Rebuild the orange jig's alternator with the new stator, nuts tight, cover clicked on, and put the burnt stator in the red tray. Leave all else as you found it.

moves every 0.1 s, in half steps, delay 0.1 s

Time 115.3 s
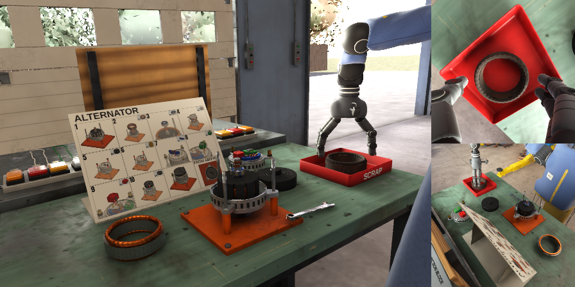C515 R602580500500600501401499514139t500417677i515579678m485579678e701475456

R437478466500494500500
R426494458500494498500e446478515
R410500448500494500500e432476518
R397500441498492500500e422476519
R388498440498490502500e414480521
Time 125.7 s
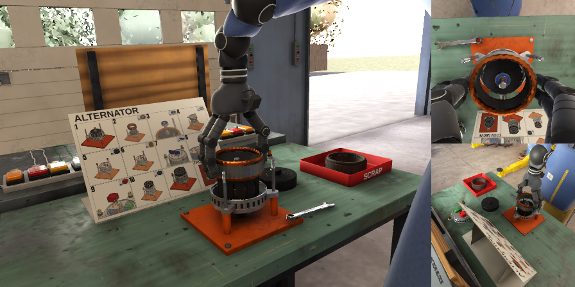C515 R509562428500600500411500455119t500428678i515568679m485569679e616448449

R500540498e488522522
R502532498e491520518
R501524496e492516514
R499518496e494512511
R499514496e493510509
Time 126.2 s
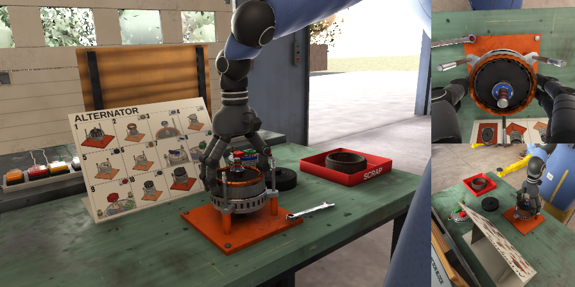C515 R509572427500600500410500456119t500428678i515568679m485569679e612453454

R500506498e497506507
R500500498e499504504
Re499506504
hold
R500506498t500525501i500480501m500479501
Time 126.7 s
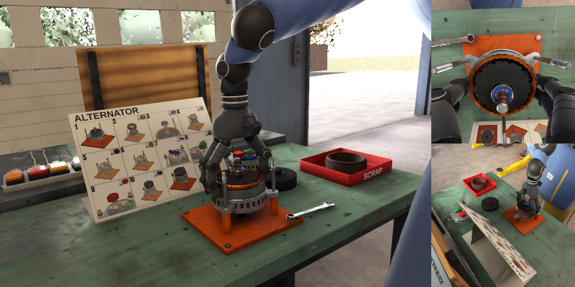C515 R509574427500600500410500456119t500427677i515568678m485569678e611454455

R500504498t500508501i500493501m500493501
Rt500499500i500501500m500501500
R500502498t500498500i500502500m500502500
R500496498t500498500i500503500m500503500
R500480498t500497500i500504500m500504500
R499458496t500489500i500513500m500512500e513480482
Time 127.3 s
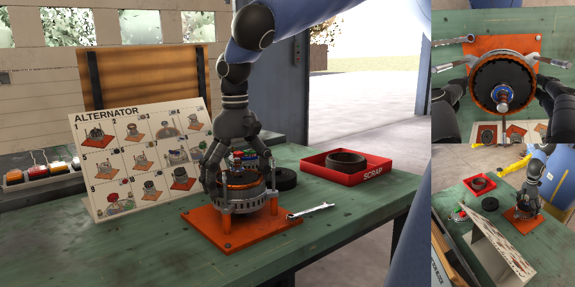C515 R509574427500600500410500456126t500424677i515571678m485572678e612454455

R499430496t500489500i500514500m500513500e521468470
R499410496e526462463
R500412500t500498500e525466465
R501426504e519472470
R501448520
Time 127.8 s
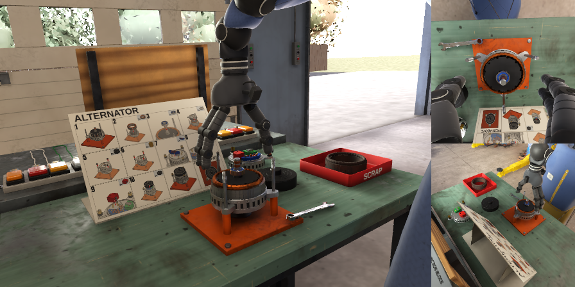C515 R509554428499600500410499456151t500413677i515586678m485586678e618446447

R505466540
R509484565
R514496585e520504509
R521504602e523508514
R526510615e523514518
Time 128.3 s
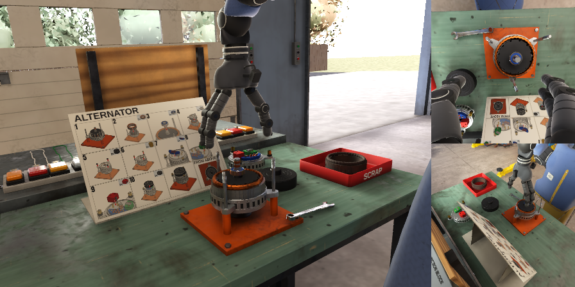C515 R512549444500600499411499455151t500413677i515586678m485586678e623444446

R534520616e522518525
R540526613e525522528
R543532608e525524530
R544538602e523526530
R542542602e520528533
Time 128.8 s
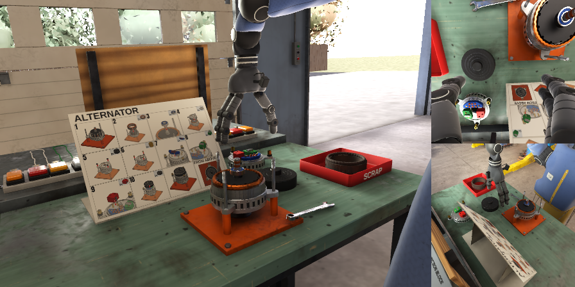C515 R522556475500600499410499455151t500413677i515586678m485586678e630449452

R538546605e512532534
R525548609e496534535
R513548611e478538536
R495548612e459540535
R482546611e451556545
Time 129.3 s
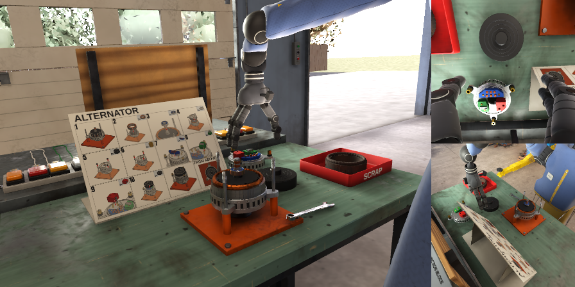C515 R529567502500600498411499455151t500413677i515586678m485586678e631457461

R477542601e450564549
R478536587e452556539
R482526560
R488516535
R492508514
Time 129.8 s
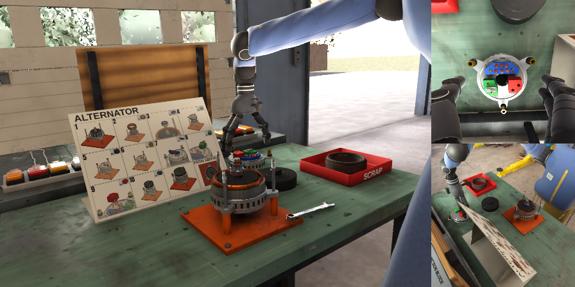C515 R524579528500600498410499455151t500413677i515586678m485586678e619469470

hold
hold
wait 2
R500496498
hold
R502494498
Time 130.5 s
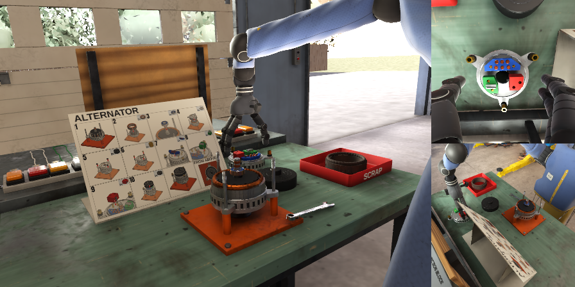C515 R524580529500600500410500455151t500413677i515586678m485586678e618470471

hold
hold
hold
R500526498
R500554498e503544532
R500564500e507558541
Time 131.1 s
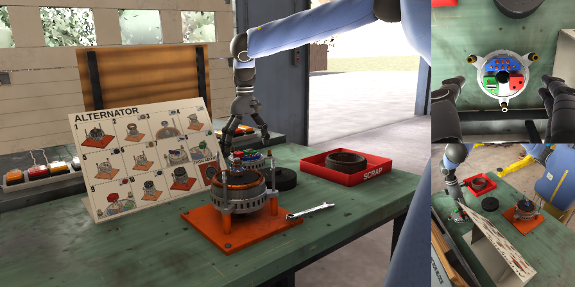C515 R524580529500600500410500455151t500413677i515586678m485586678e618471472

R500552500e506548534
R499528496
R497506494
hold
hold
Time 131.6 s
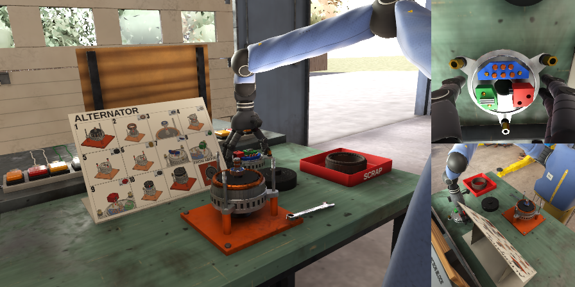C515 R524593529500600500411500455151t500413677i515586678m485586678e619480478

Rt500504500i500496500m500496500
Rt500512500i500489500m500489500
Ri500489500m500489500
Rt500509499i500489499m500490499
Rt500505499i500489499m500490499
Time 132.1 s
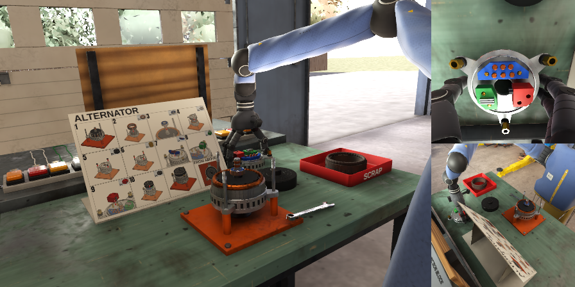C515 R524593529500600500411500455131t500423677i515576679m485576679e620480478

Rt500499502i500498501m500497501
Rt500513504i500489503m500488503
Rt500528504i500480503m500480503
Rt500533502i500476502m500476502
R500498498t500535501i500473501m500472501
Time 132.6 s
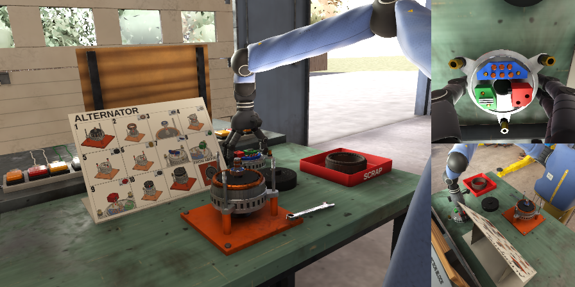C515 R524593529500600500411500455126t500424678i515572679m485573679e619480478

Rt500535500i500472500
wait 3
R500494498
R500488498
R500472498
R501452494
R505436479
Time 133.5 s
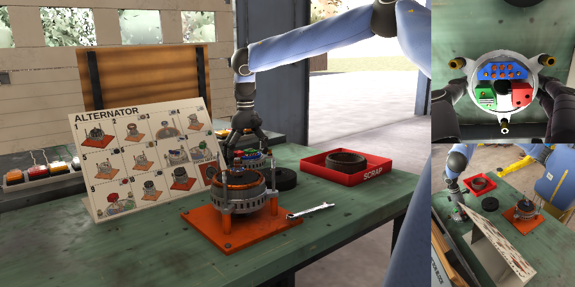C515 R524592529500600500410500455125t500425677i515571678m485572679e620479477

R510428464
R515436447e527466479
R519450432e535470480
R520456417e539472481
R519454411e537474481
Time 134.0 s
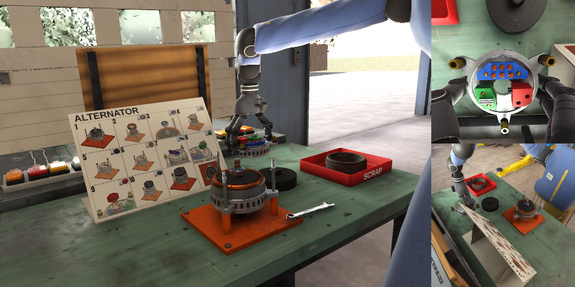C515 R527577519499600500411500455125t500425677i515571678m485572679e627470472

R508450405e529472481
R496448405e517472479
R484448407e502472477
R476446409e489458461
R471446414e479448451
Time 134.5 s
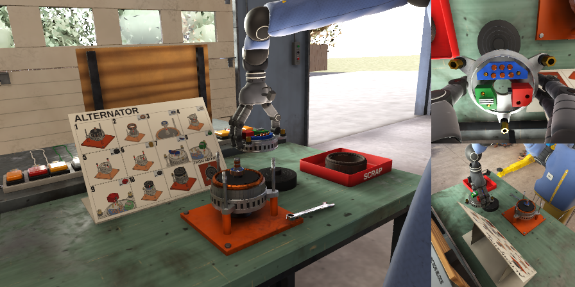C515 R529566497500600501410500455125t500425677i515571678m485572679e635462465

R465444413e476456457
R463446413e474468468
R461450413e473476472
R462456411e474480476
R464460409e476480478
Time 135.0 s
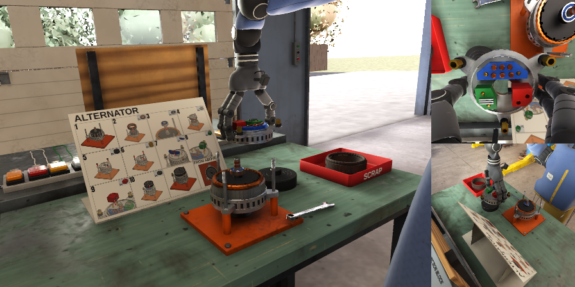C515 R520552472500600501410500456125t500425677i515571678m485572679e630450454

R467464404e476482478
R471470401e479486481
R475480399e479490485
R479486400e480492487
R485492413e483498493
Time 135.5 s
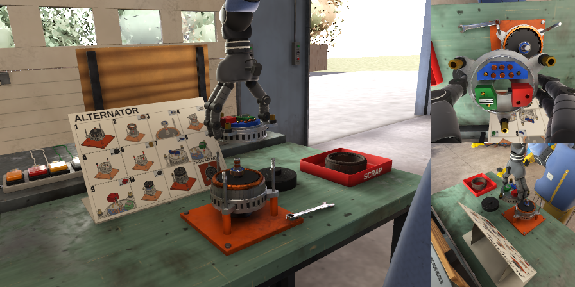C515 R512545447500600501410500456125t500425677i515571678m485572679e624445448

R488494427e483500497
R488502443e484502501
R490510451e485506505
R495528468e487516516
R497540484e488522524
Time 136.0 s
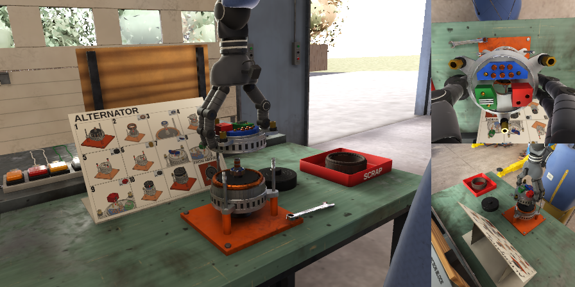C515 R509547429500600501410500456125t500425677i515571678m485572679e619444446

R499544494e488524526
R500534498e492520522
R500518498e496512513
hold
hold
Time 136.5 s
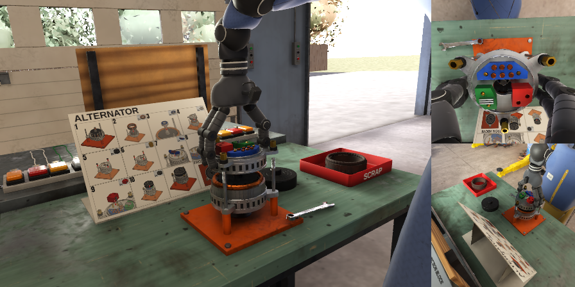C515 R509557428500600500410500456125t500425677i515571678m485572679e616449451

hold
hold
R499496496
R499498494
R499502496
R497504496
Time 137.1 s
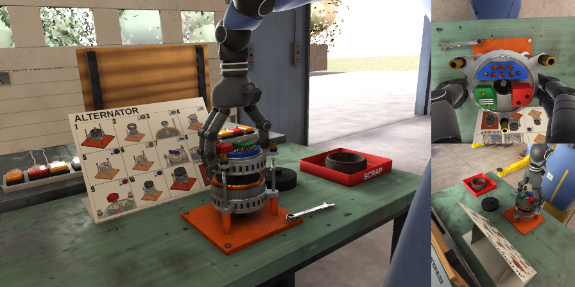C515 R509557427500600500410500456125t500425677i515571678m485572679e616449451

R498506498
R500506498
R500506498
R499506496
R499506496
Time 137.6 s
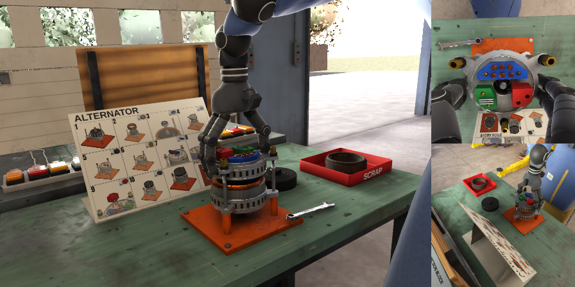C515 R509560427500600500410500455125t500425677i515571678m485572679e615451453

R499504496
R500504498
R500502498
R500502498
R499502496
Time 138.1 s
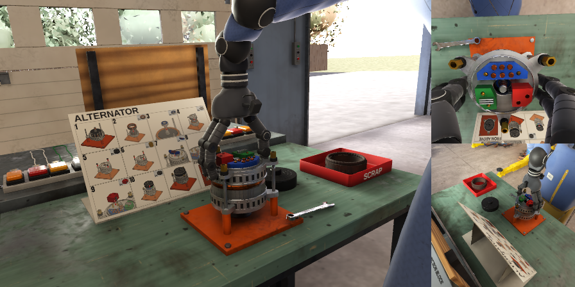C515 R509563427500600500410500455125t500425677i515571678m485572679e615452454

R499504496
R500504498
R500504498
R500504498
R499504496e496502501
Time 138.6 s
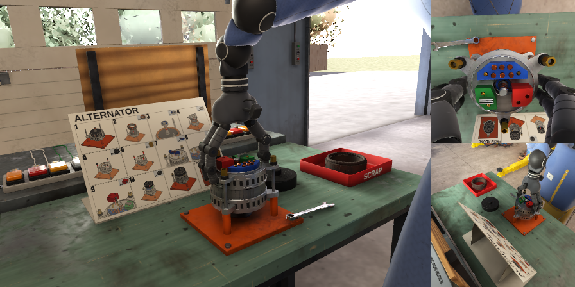C515 R509566427500600500410500455125t500425677i515571678m485572679e614453455

R499502496e498502500
R497498496e498502502
Re498502502
hold
R500496498
R500500498t500525502i500479501m500479501
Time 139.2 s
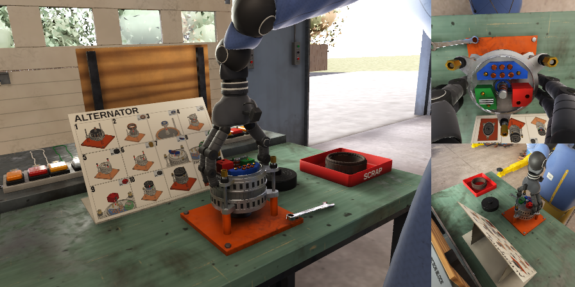C515 R509567427500600500410500455125t500425677i515571678m485572679e613454455

Rt500509501i500493501m500493501
R500498498t500499500i500501500m500501500
R500496498t500498500i500502500m500502500
R500492498t500497500i500503500m500503500
R499484496t500497500i500504500m500504500
R499474496t500497500i500506500m500505500
R499460496i500504500m500503500
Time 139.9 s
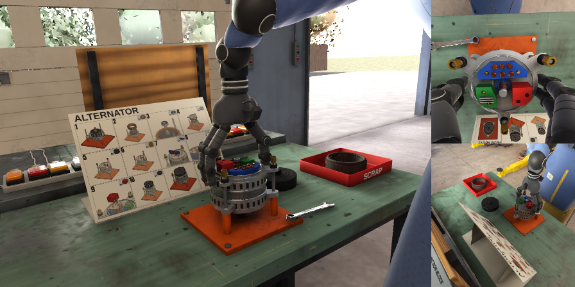C515 R509566427500600500410500455133t500420677i515575678m485576678e614453455

R500450498e512478478
R500448498e514476473
R499454496
R499470496t500501500
hold
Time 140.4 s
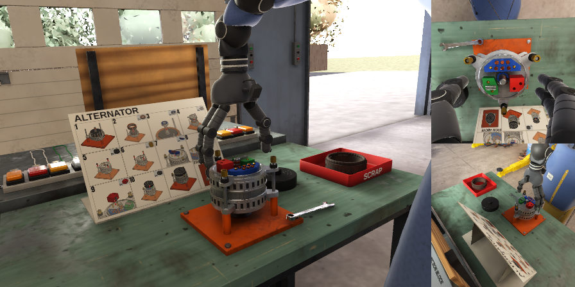C515 R509554427500600500410500455139t500418677i515579678m485579678e617448450

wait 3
R500498498
hold
R498500498
hold
hold
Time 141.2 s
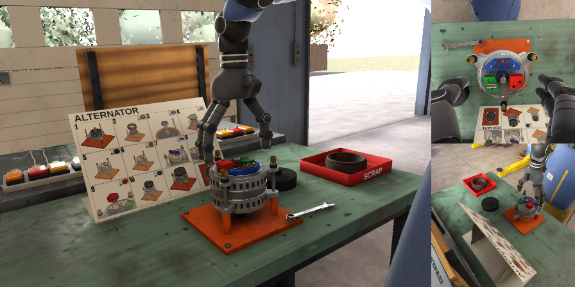C515 R509553427500600500410500455138t500419677i515579678m485579678e617447449

hold
R492496512500498500500t500508500i500492500m500492500
R482492527500494500500t500512500i500489500m500489500
R476490537500494500500i500489500m500489500
R474490539502494500500t500507500i500489500m500489500
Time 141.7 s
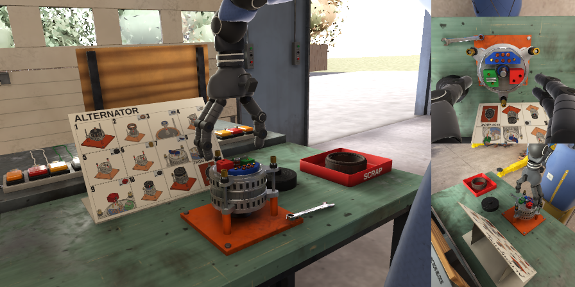C515 R507552432500600500412500453121t500428677i515571678m485571678e616448449

R475490541502494500500t500504500i500489500m500489500e482496491
R476488539502494500500t500504500i500489500m500489500e484494491
R479490532t500506500i500489500m500488500e485498496
R482494525500496500500t500508500i500488500m500488500e488502500
R485500521500496500500t500509500i500488500m500488500
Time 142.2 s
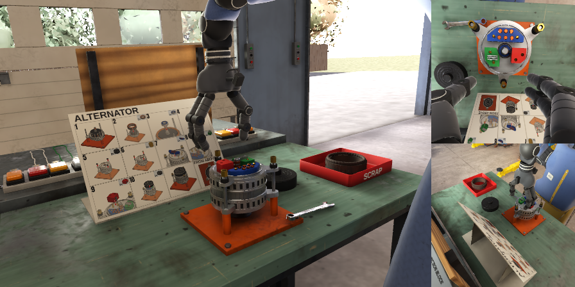C515 R501550441500600500414500449100t500435677i515557678m485557678e612447447

R489506516t500509500i500488500m500488500
R493516509502498502500t500509500i500488500m500488500
R496526503t500508500i500488500m500488500
R500530498t500511500i500488500m500488500
R499528496t500511500i500487500m500488500
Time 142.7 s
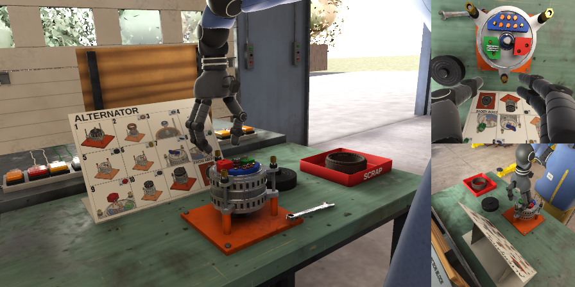C515 R499555446500600500415500447065t500449677i515537678m485537678e609449449

R499518496t500512500i500487500m500487500
Rt500512500i500487500m500487500
Rt500513500i500494500m500494500
Rt500513500i500495500m500495500
Rt500513500
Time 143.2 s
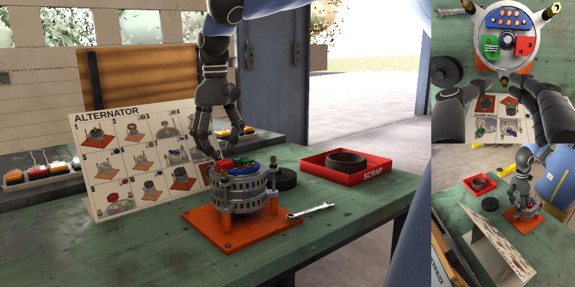C515 R499558446500600500415500447031t500468677i515521678m485521678e609451451

Rt500504499i500495499m500494499
Rt500512495i500489496m500489496
Rt500505499i500497499m500497499
Rt500511497i500495498m500495498
R503498495t500512496i500493497m500493497
